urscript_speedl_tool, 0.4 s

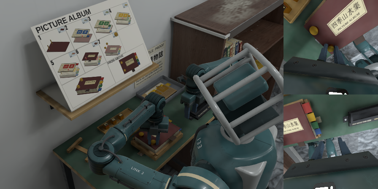R 217 858 990, 1 100 0, 68 -1 74, 46. L 49 897 854, -1 100 -1, 100 1 -8, 21. Base. Camera 970, 0 61 79, 100 0 0

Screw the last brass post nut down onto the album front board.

speedl(in_tool([0.000, 0.000, 0.000, 0.00, 0.00, 0.00]), a=5) # right
rq_move(148) # right
speedl(in_tool([0.000, 0.000, 0.000, 0.00, 0.01, 0.01]), a=5) # left
rq_move(255) # left
set_base([0.000, 0.000, 0.000])
